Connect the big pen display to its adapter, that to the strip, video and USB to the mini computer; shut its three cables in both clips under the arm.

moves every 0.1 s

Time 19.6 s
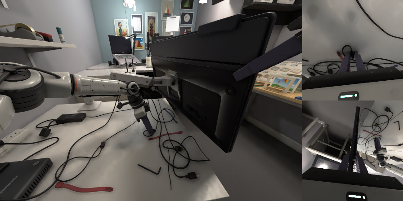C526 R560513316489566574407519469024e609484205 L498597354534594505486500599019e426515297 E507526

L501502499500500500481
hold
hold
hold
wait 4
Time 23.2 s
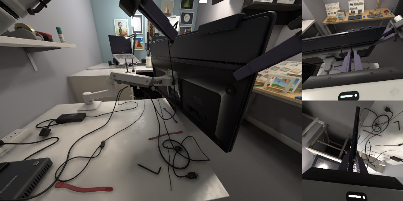C526 R560512316488566574407519469024e610484205 L519484342579556524529500404011e425494285 E507526

L539450502507498480500
L539462504505499484500
L536477506503499491500
L532490507
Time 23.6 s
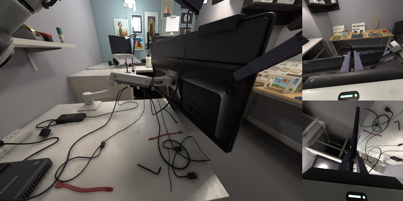C526 R560513316488566574407519469024e609484205 L535467344589535529531500405011e434493285 E507526

L526501507
L519508506
L510506503500500499500
hold
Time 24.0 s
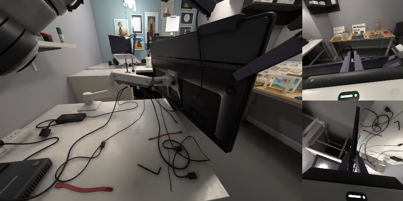C526 R560513316488566574407519469024e609484205 L544469346589534530531500405011e442493286 E507526

L500500500
hold
hold
hold
